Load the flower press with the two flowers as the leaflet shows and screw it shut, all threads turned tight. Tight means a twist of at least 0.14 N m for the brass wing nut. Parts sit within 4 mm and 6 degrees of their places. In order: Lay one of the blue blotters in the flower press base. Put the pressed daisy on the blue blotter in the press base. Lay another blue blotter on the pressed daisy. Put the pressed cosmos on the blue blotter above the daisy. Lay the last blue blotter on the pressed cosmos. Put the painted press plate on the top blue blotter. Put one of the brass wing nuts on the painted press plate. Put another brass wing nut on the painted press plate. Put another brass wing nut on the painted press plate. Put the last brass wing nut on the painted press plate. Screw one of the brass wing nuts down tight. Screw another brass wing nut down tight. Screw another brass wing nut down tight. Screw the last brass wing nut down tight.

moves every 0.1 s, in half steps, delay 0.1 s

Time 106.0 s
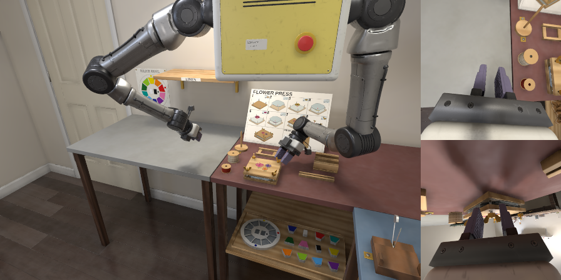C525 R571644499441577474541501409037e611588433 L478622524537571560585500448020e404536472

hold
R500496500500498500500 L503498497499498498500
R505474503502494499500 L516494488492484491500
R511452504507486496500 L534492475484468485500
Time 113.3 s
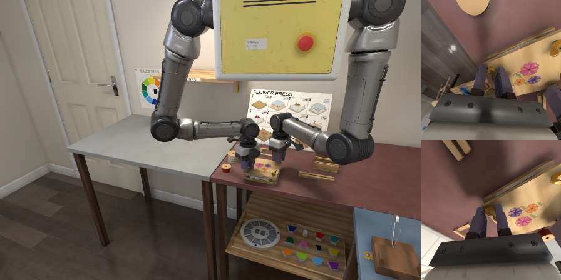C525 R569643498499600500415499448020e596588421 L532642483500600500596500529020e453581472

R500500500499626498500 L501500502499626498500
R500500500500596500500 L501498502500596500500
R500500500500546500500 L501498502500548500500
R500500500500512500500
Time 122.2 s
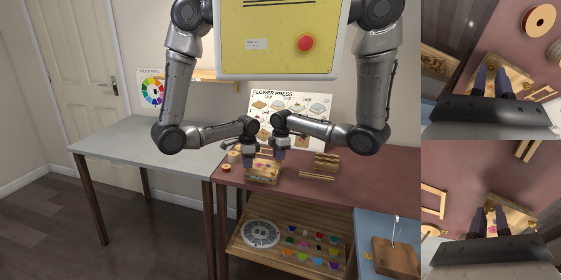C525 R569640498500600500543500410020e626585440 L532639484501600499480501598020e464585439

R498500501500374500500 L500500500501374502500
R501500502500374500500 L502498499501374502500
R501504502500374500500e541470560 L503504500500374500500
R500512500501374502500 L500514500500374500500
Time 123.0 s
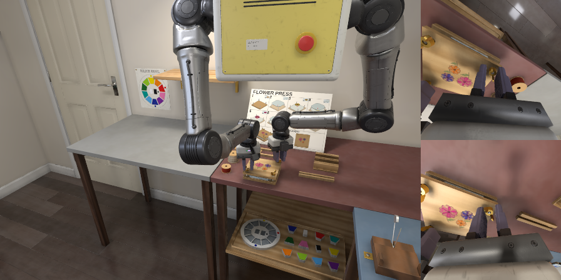C525 R569643498499600500600501501020e635579454 L532642484500600500403500524020e481583421

R500500500500628500500 L503500500499628498500
R500500500500628500500 L503500500500628497500
R500500500500628500500 L500500500500626500500
R500500500499626498500e433522436 L500500500500626500500
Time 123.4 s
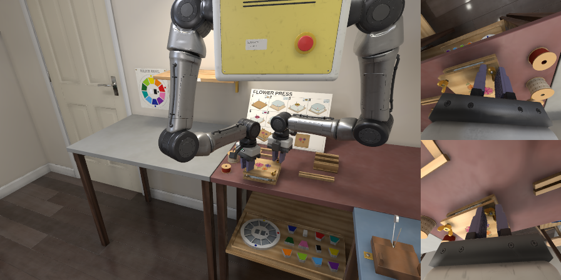C525 R569643498499600500563500423020e626585440 L532643484500600500458500591020e465585439

R500500500500626500500 L502500499499626498500
R500500500499628498500 L500500500499626498500
R500500500500628500500 L500500500500626500500
R498500501500626500500 L498500501502626499500
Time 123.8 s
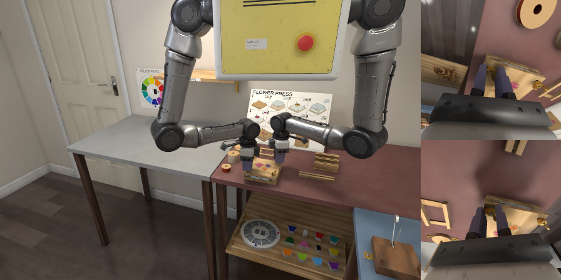C525 R569643498499600500478499402020e610588428 L532643483500600500545500589020e455583459

R498500501499626498500 L500500503500626497500e483482587
R498500501499626498500 L501500502499626498500
R500500500500626500500 L501500502500626500500
R500500500500626500500 L501500502500626500500
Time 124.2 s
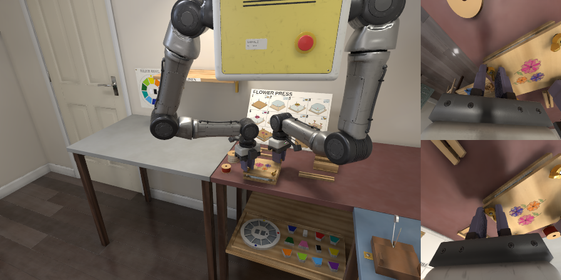C525 R569643498499600500410499456020e591588420 L532643483500600499598500520020e453579477

R500500500500600500500 L501500502500600500500
R500500500499552498500 L501498502499552498500
hold
R501500502500500500500
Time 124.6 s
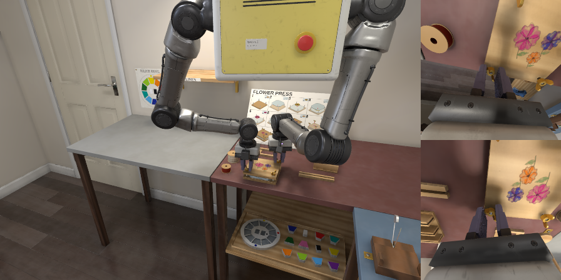C525 R569643498500600499401500511020e581586418 L532643484500600499594500465020e453576486

L503500500502500499500
hold
L503500500500500500500
hold
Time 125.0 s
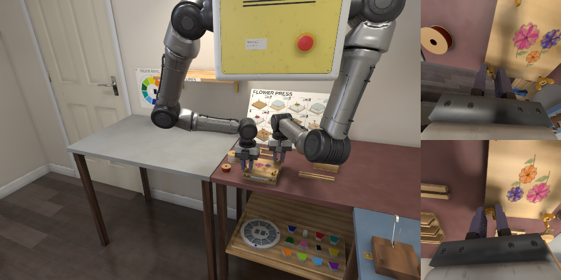C525 R569643498499600500401499511020e581586418 L532643484500600500594500465020e453576486

R500498500500492500500 L503498500500492500500
R500492500502450499500 L503492500500450500500
R500486500502406499500 L502486499500404500500e493520434
R503486500500380500500 L500486497500380500500
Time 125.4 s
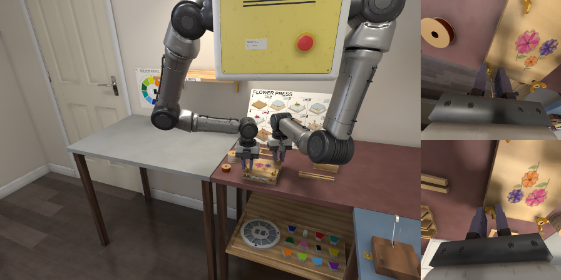C525 R569642499500600500402500478020e588587419 L532641484500600499600500497020e452578480

R502488499498374501500 L500488497500374500500
R501492502500372500500 L501492502500374500500
R500496500500374500500e591500540 L500498500498374501500
R499500498500374500500 L500502500500374503500
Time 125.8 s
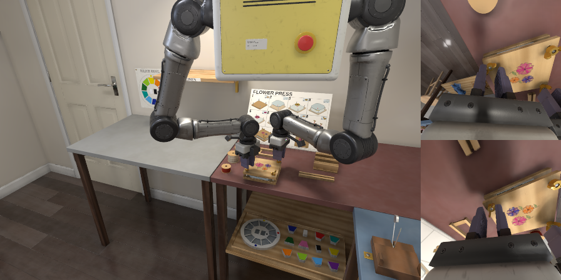C525 R569640498500600500456500410020e608589427 L532639484501600499565500576020e454583462

R500500500500374503500 L500500500501372502500e533514397
R501500502498374501500 L500500500501374502500
R503500500500374500500 L499500498500374500500
R498500501500374500500e561478558 L498500501500374500500
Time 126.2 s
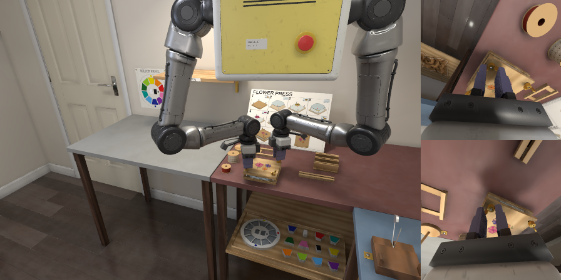C525 R569640498500600500543500410020e624585439 L532640484500600499480501598020e462585442

R500500500500374500500 L500500500500374500500
R499500498498374501500 L502500499500374503500
R500502500498374501500 L503502500500374503500
R501508502501374502500e536470559 L503508500501374502500
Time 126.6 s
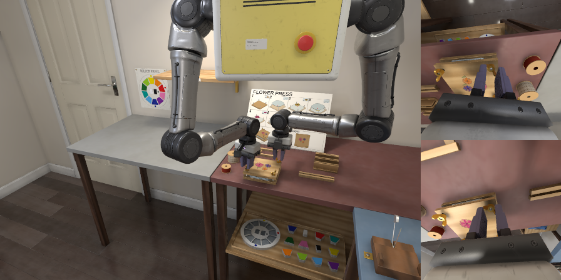C525 R569640498500600500598500478020e635580452 L532640484500600499411501546020e478583424

R501516502501390502500e524476548 L500516500500392500500
R500516500498474501500 L499516498500474500500
R498510501498564501500 L501510502502566499500
R494504500500616500500 L497504503503618500500
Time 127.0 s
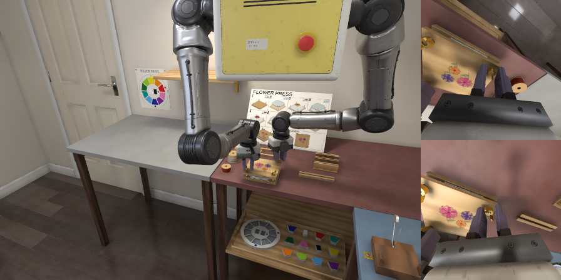C525 R569643498499600500600501501020e636578455 L532642484501600500403501524020e483582420

R497502500500628500500 L497502500500628500500
R500500500500628500500e449532433 L503500500500628500500
R500500500500628500500 L503500500499626498500
R499500498500628500500 L502500499499626498500
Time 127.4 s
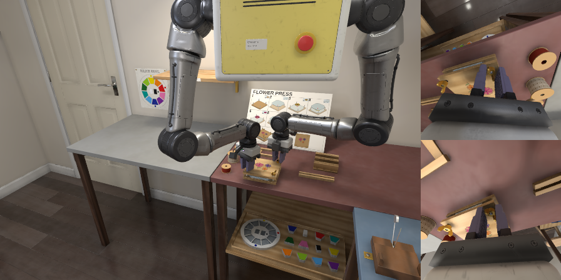C525 R569643498499600500563500422020e627585442 L532643484500600500459500591020e466585438

R500500500500626500500 L500500500499626498500
R500500500500626500500e423518442 L500500500502626499500
R500500500499626498500 L500500500500626500500
R500500500499628498500 L500500500500626500500
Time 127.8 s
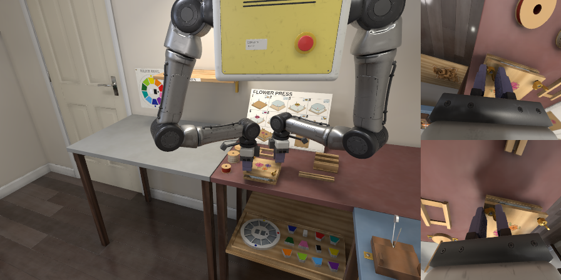C525 R569643498499600500479500402020e613588430 L532643483500600500545500589020e456584458

R500500500500628500500 L500500500499626498500e481482588
R498500501500626500500 L500500500499626498500
R498500501500626500500 L501500502499626498500
R498500501500626500500 L501500502502626499500
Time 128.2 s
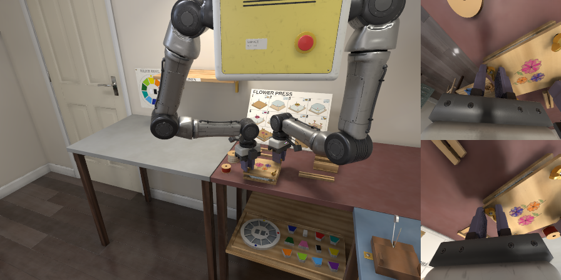C525 R569643498500600500410500456020e594588421 L532643483500600499598500520020e453580476

R500500500500610500500 L501498502502610499500
R500494500500528500500 L501492502500528500500
R500486500500436500500 L503486500499436498500e494514457
R503482500500382500500 L503484497499384498500e494524417
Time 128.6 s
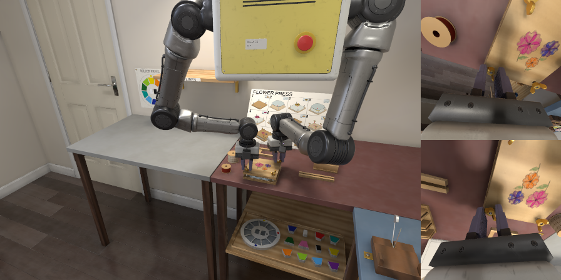C525 R569642498500600500402500479020e588587419 L532641484500600500600500497020e452578481

R502488499500372500500 L502488499500372500500
R500492503500372500500 L501492502501372502500
R500498503500374500500 L500498500498374501500
R500500500500374500500e585494545 L500500500500374500500
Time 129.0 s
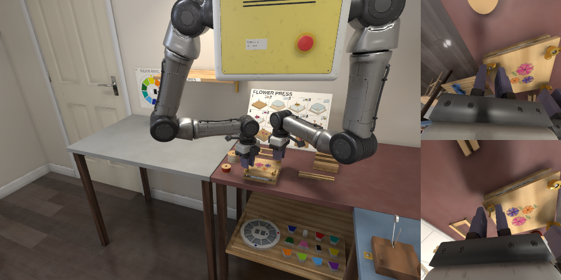C525 R569640498500600500456500410020e609589427 L532640484500600499565500576020e454583463

R500500500500374503500 L500500500501374502500
R499500498500374503500 L499500498501374502500
R503500500500374500500 L502500499500374500500
R500500500500372500500 L500500500500372500500e561502396
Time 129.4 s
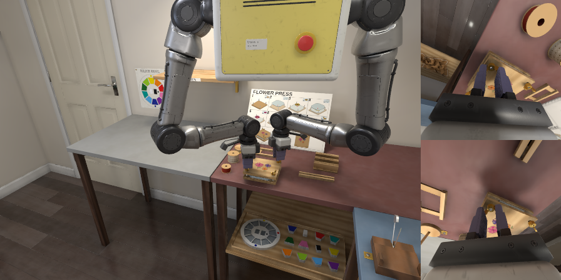C525 R569640498500600500543500410020e624586439 L532640484501600500481500598020e462585443

R500500500500374500500 L500500500498374501500
R500500500500374500500e548472559 L500500500498374501500
R501500502500374500500 L501502502501374502500
R498508501498374501500 L500510500501374502500
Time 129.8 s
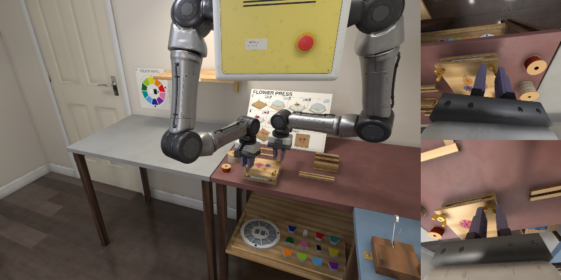C525 R569640498500600500597500478020e634580452 L532640484501600499411501546020e478583424

R500516500498382501500 L502516499501382502500
R500514500500424500500 L500512500500424500500
R500506500501470502500 L500506500500470500500
hold
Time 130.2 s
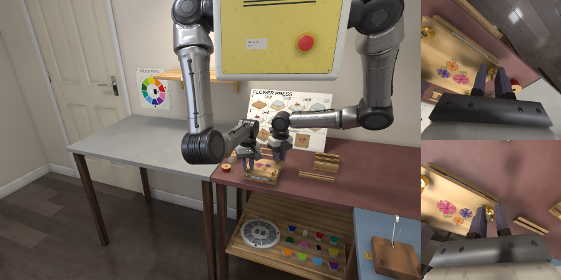C525 R569643498500600500594500533020e638576460 L532642483501600499400501491020e491580415

R498498501500500500500
L503498500
hold
R500500500
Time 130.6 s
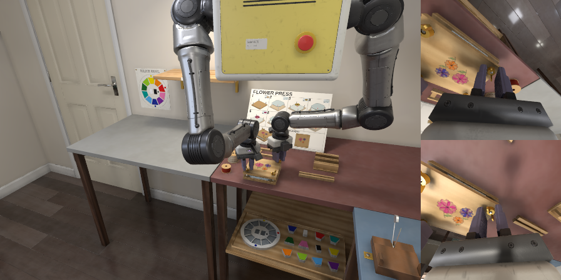C525 R569642498500600500594500534020e638576460 L532642484500600500400500491020e491580415

hold
R500502500500528500500 L500502500500526500500
R500504500500574500500e480524456 L500504500500574500500
R499506498498610501500 L498506501500612500500
R499504498498624501500 L498504501500626500500
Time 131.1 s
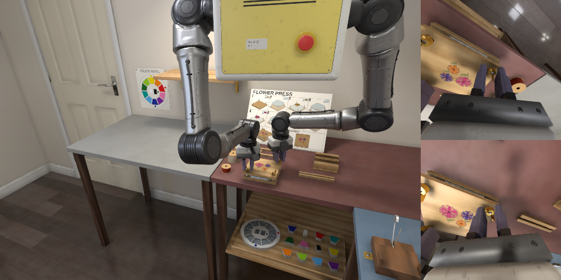C525 R569643498500600500600500501020e635579453 L532643484500600500403500524020e481583422

R501502502500628500500 L501500502502626499500
R500500500502628499500e446530435 L502500499500626497500
R500500500499626498500 L502500499499626498500
R500500500500626500500 L500500500500626500500
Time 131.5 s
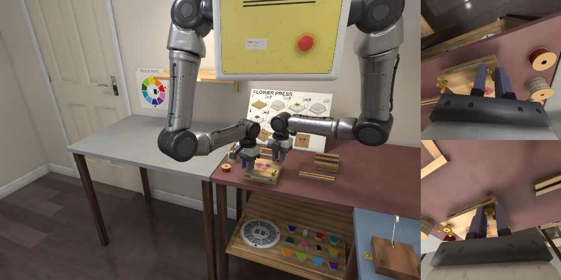C525 R569643498500600500563500422020e625585440 L532643484500600500458500591020e464585440

R500500500500626500500 L500500500500626500500
R500500500500626500500e420516442 L500500500500626500500
R500500500500626500500 L500500500499626498500
R499500498499626498500 L500500500499626498500
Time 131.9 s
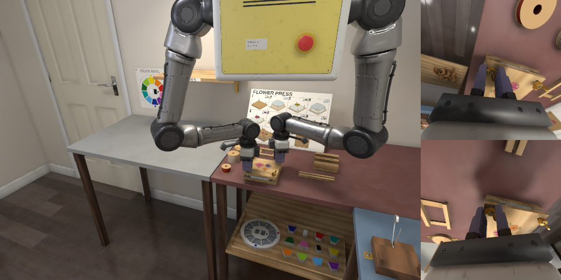C525 R569643498499600500479500402020e610588428 L532643483500600500545500589020e455583460

R498500501499626498500 L500500500500626500500
R498500501500628500500 L501500502502626499500
R498500501500628500500 L501500502499626498500
R498500501500626500500 L501500502499626498500e502478578
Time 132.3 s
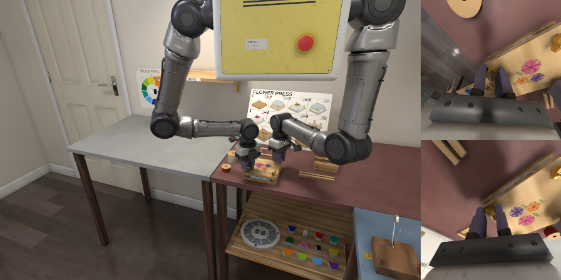C525 R569643498500600500410500456020e591588420 L532643483500600500598500520020e453579479

R500496500500572500500 L501496502500574500500
R500490500500478500500 L500488500500478500500
R501484502502402499500 L504484499500404500500
R501486502500374500500 L503486497500376500500
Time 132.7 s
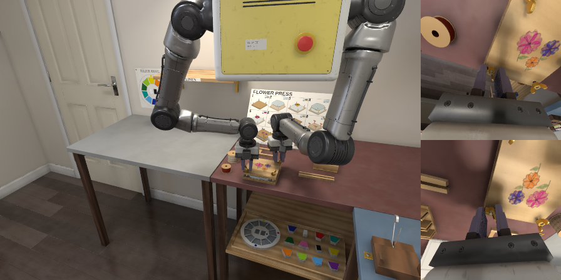C525 R569642498500600500402500479020e591588420 L532642484500600499600500497020e452579479

R500490500501372502500 L503490500500372500500
R500494500501372502500 L500494500500372500500e511520406
R500498500500374500500 L500500500501374502500
R500500500500374500500e582490551 L502502499501374502500
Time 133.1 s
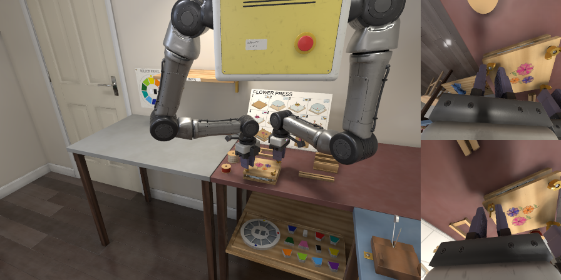C525 R569640498500600501457501410020e611588428 L532640484501600499565500576020e454583461

R500502500498374501500 L501500502500374500500
R500500500498374501500 L500500500500374500500
R501500502500374500500 L500500500498374501500
R500500500501374502500 L500500500500374503500
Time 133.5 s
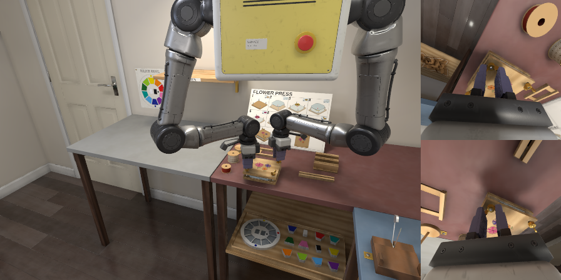C525 R569640498500600500543500410020e626585441 L532640484501600499481501598020e463585441

R500500500500374500500e553474557 L500500500501374502500
R500500500500374500500 L500500500501374502500
R498504501498374501500 L500504500500374500500
R501512502500374500500 L501514502500374500500
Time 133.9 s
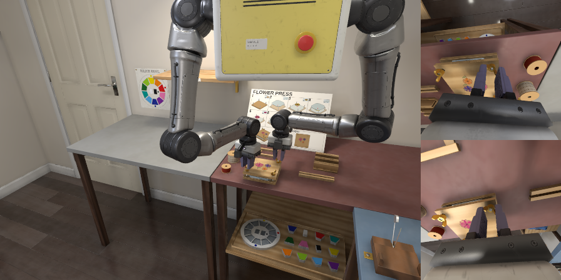C525 R569640498500600500597500478020e635579454 L532640484500600499411500546020e479583423

R500516500 L502518499
R499514498500518500500e491510484 L502514499501514502500
R496508498498590501500e471530448 L497506500501584502500
R497504500498618501500e463532437 L496502501500610500500
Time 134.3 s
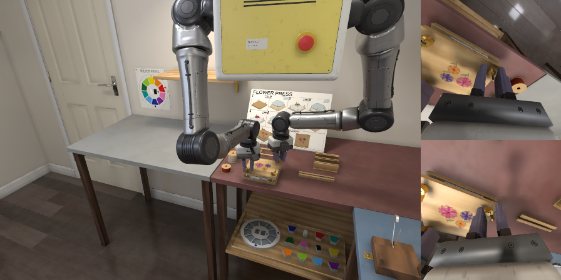C525 R569643498500600500600500503020e635579454 L532643483500600500402500520020e480583422

R501500502500620500500 L501500502499614498500
R501500502500620500500 L504500502500614497500
R500500500500620500500 L503500500500612497500
R500500500500620500500e439524439 L500500500500612500500
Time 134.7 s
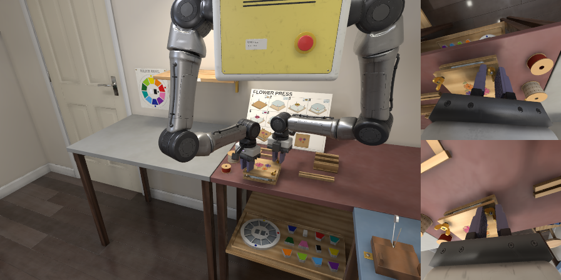C525 R569643498499600500568500427020e627585442 L532643484500600500447500585020e465585438

R500500500500620500500 L500500500500612500500
R500500500500620500500 L500500500500612500500
R500500500499620498500 L500500500499612498500
R500500500499620498500 L500500500499612498500e475488578
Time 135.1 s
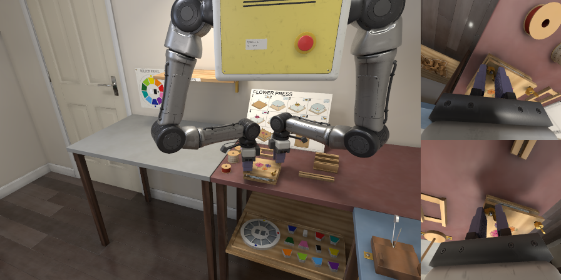C525 R569643498499600500490500401020e613588430 L532643484500600500523500597020e456584456

R498500501500620500500 L500500500500612500500
R498500501500620500500 L500500500502612499500
R498500501500618500500 L501500502502612499500
R500500500500618500500 L501500502500612500500
